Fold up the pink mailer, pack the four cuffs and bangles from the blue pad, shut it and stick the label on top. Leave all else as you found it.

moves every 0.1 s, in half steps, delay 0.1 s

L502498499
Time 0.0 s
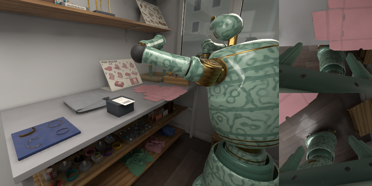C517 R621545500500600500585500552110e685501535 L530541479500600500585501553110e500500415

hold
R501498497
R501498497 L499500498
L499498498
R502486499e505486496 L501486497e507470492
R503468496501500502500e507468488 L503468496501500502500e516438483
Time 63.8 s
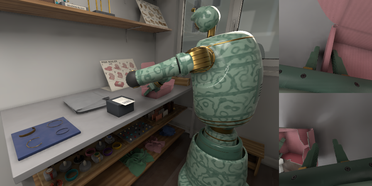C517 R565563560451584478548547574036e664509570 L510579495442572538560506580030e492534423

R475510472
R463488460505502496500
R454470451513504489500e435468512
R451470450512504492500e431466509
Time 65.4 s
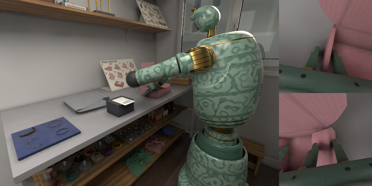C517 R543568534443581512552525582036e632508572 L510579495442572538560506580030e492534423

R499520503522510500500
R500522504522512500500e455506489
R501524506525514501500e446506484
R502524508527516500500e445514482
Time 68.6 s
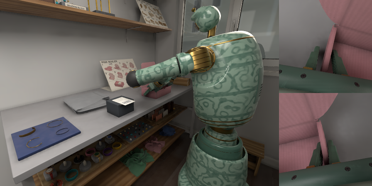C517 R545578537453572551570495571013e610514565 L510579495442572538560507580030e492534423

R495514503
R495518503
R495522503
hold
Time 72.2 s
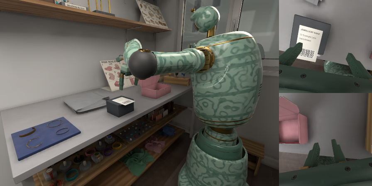C517 R590542552454589502549523584030e684505562 L481549433484598514565499576110e501509357

R589488537481486494500 L454500405488498488500
R590488539480488492500 L458502405490496489500
R590488539481488494500 L460504404493494490500
R571490528484490494500e523514478 L463506400494492492500
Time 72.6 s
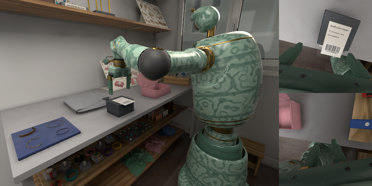C517 R609539561458590485542534584030e698511551 L471549412494600507564499577110e509508348

R535496512 L467510400494492496500
L468512402495492498500
L470510401496490497500
L472510400496490497500e528502480
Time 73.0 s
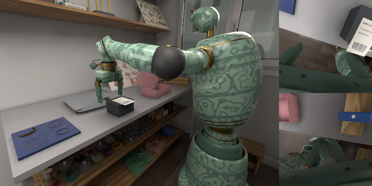C517 R616538564461589479539537584030e701513548 L464551390497600503559499581110e518507341

L470510401497490499500e522506485
L468510402497490499500e515502490
L471510403496490497500e510502493
Re499504503 L477508425e503504496
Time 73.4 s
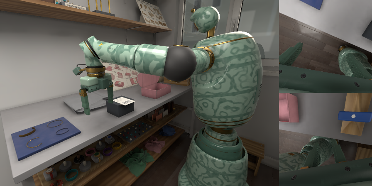C517 R616538564461590479540537584030e701513548 L458553368500600502553499585110e523507337

L490504465498498501500
L497500495498498501500
hold
L500500500
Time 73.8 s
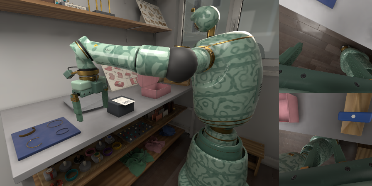C517 R616538564461590479540537584030e701513548 L456554361500600501551499586110e524508337

B501503498
B503512493
B506525486
R496498497 B509537480
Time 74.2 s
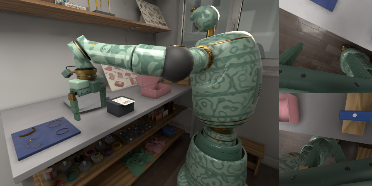C517 R615538562460589479541537583030e700513546 L452553362500600500552500585110e521508336

B512547475
B513553471
B514556469
B515556470
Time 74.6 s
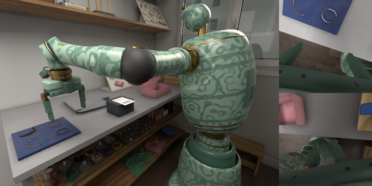C517 R607538550459590483547537580030e691513529 L428554364500600501559499581110e497508333

B514553471
B512546475
B509537480
B506525486
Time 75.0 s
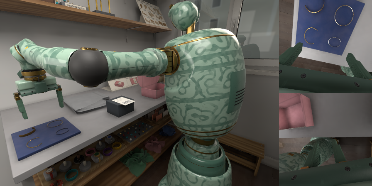C517 R598538538458590486554537576030e680513510 L404554368500600501565499576110e469508332

B503512494
hold
hold
hold
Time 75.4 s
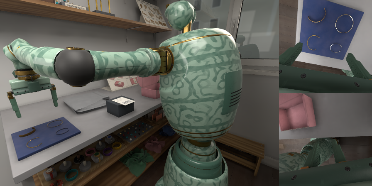C517 R596538536457590487555537575030e676513504 L399554369500600501567499575110e460508332

hold
hold
hold
L519532502500502500460
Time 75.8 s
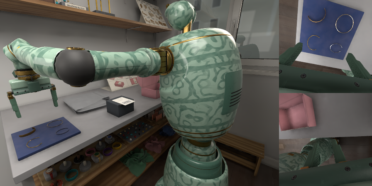C517 R596538536457590487555537575030e676513504 L399554369500600501566499575110e461508332

L536568505500502500460
L543578506500502500460
L539570508500502500460e521510483
L524542504500502500460
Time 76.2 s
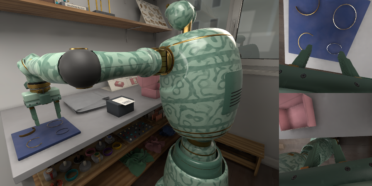C517 R596538536457590487555537575030e676513504 L406568370500600500568500574051e464508329

L507512501500502500486
hold
hold
hold
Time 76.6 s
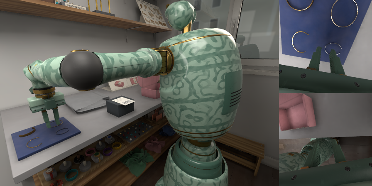C517 R596538536457590487555537575030e676513504 L408571371500600500568500573022e466509328

hold
L501498497
hold
hold
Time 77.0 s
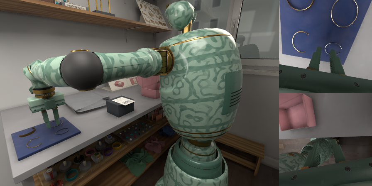C517 R596538536457590487555537575030e676513504 L408571370500600500568500573022e466509328

hold
hold
L505524496
L507548492
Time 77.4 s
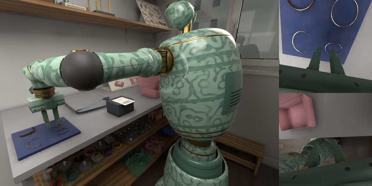C517 R596538536457590487555537575030e676513504 L408572370500600500568500573022e466509328

L505550493
L501536497
L500518500
hold
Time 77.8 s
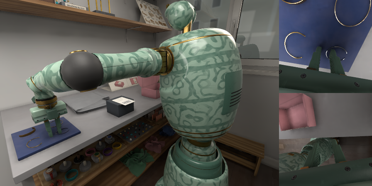C517 R596538536457590487555537575030e676513504 L409581369500600500568500573022e466510328

hold
hold
hold
L502504499500500500478
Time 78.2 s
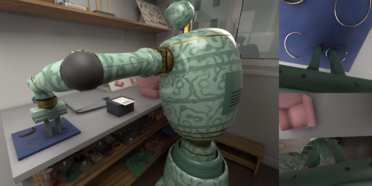C517 R596538536457590487555537575030e676513504 L409581369500600500568500573022e466510328

hold
hold
hold
hold
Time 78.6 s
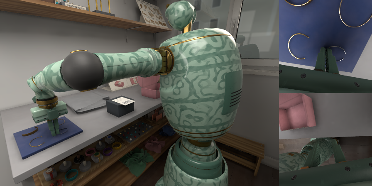C517 R596538536457590487555537575030e676513504 L409581369500600499569501573004e466510328

hold
L501464502e508502494
L506428508502498499500e510498493
L525420532e502490499
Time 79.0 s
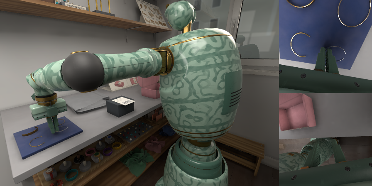C517 R596538536458590487555537575030e676513504 L409576370499600500568500573004e467510327

L543430557e494486505
L553442572499500498500e486486511
L559448580499498498500e479486517
L561450584e473486522
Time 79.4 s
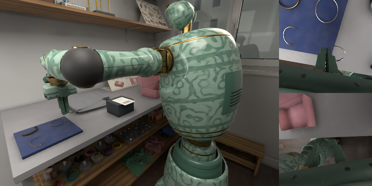C517 R596538536457590487555537575030e676513504 L419561383499600500567501574004e466507327

L562450586501498497500e463492534
L563454585e458500538
L565462584
L571472581499500498500
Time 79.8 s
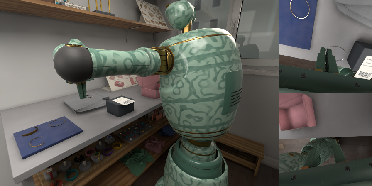C517 R596538536458590487555537575030e676513504 L432551402499600500566500575004e459506334

L578482582
L581492581
L582500578
L584502577
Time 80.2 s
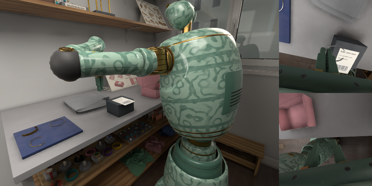C517 R596538536458590487555537575030e676513504 L446548418499600500566501575004e448507347

L584502577
L582500578499500498500
L583500580
L585502579
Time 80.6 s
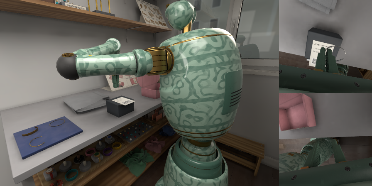C517 R596538536458590487555537575030e676513504 L466549438500600499566501575004e437511371

L584502577
L582502578
L583502580
L585502579503500501500
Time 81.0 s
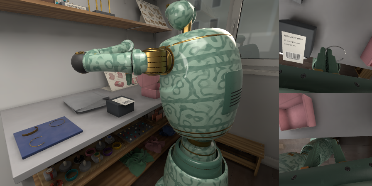C517 R596538536458590487555537575030e676513504 L482550453500600499566500575004e436510401

L586504576e543494621
L584508577502500499500e553504614
L584510577e556508602
L585512574e563508594
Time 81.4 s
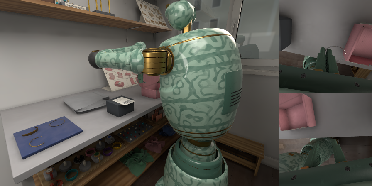C517 R596538536458590487555537575030e676513504 L503551473500600499566501575004e444508428

L585514574e571510588
L584512577e577514581
L586512576e582514573
L586514576e588514566
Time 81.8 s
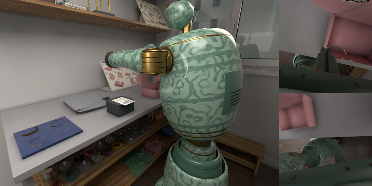C517 R596538536458590487555537575030e676513504 L521554490500600499566501575004e460510448

L583514575e593516559
L582516573e595518549
L578524569e593522541
L558546552e572540525
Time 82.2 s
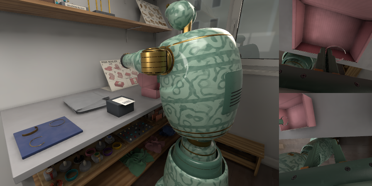C517 R596538536458590487555537575030e676513504 L539558507500600499566501575004e481512461

L535570532e546556509
L516580515e523560498
L505580502e509558491
L502566499e505550491
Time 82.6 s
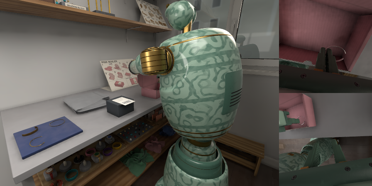C517 R596538536458590487555537575030e676513504 L546574513500600499566500575004e493523465

L500546500
L500524500
L499506498
L499500498
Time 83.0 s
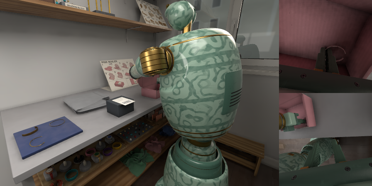C517 R596538536457590487555537575030e676513504 L546582513500600500566500575004e494530463

hold
L500500500500500500518
hold
hold
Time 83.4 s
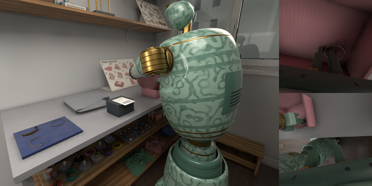C517 R596538536457590487555537575030e676513504 L546583513500600500566500575022e493531463

hold
L501492497
L501458497
L499422498
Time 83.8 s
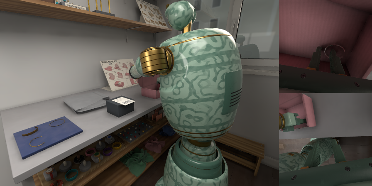C517 R596538536457590487555537575030e676513504 L546581513500600500566500575022e493530463

L497406495
L490408489
L464430466e453452490
L439452443e422470473
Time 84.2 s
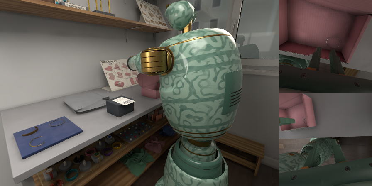C517 R596538536457589487555537575030e676513504 L544561511500600501566499575022e490517465

L422470431e407480460
L418482427e407486450
L418486422e409488442
L418486422e415486435
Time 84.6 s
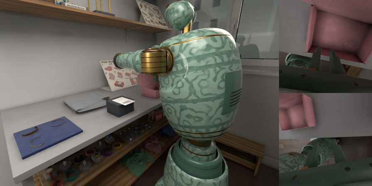C517 R596538536457589487555537575030e676513504 L527555496501600501566499575022e471512456

L417488425e419488428
L416486423e424490421
L418486422e429492414
L418488422e437492406
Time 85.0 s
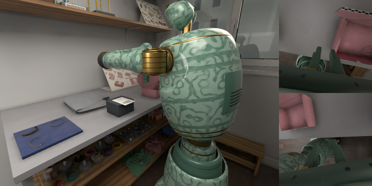C517 R596538536457589487555537575030e676513504 L509552479501600501566499575022e452510440

L418490422e441496397
L418492422e449498391
L418494422e460502386
L418496422e467506378
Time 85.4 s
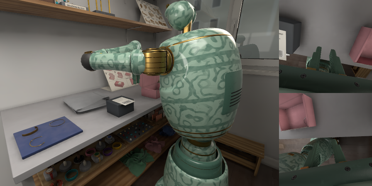C517 R596538536457589487555537575030e676513504 L491550462501600501566499575022e439509417

L420496421e478506373
L420498421
L420498421498500501500
L420498421
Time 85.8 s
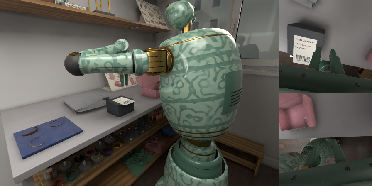C517 R596538536457589487555537575030e676513504 L475549447500600501566499575022e435510388

L418498422
L418498422
L419498419
L419498419500500500500
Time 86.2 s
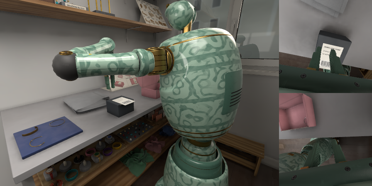C517 R596538536457589487555537575030e676513504 L455548427500600500566499575022e441509361

L417498420
L417502420
L420510419
L423518415
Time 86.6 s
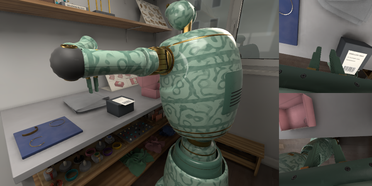C517 R596538536457589487555537575030e676513504 L437548409501600501566499575022e452506341

L427528413499498503500e542500458
L427534413e536506465
L429536412e531506472
L430538410499500503500e523506480
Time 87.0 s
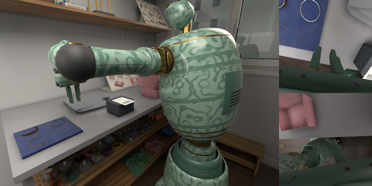C517 R596538536457590487555537575030e676513504 L422555390501600500566499575022e461505332

L430538412e517512485
L429538412
L428538411
L430538410499500503500
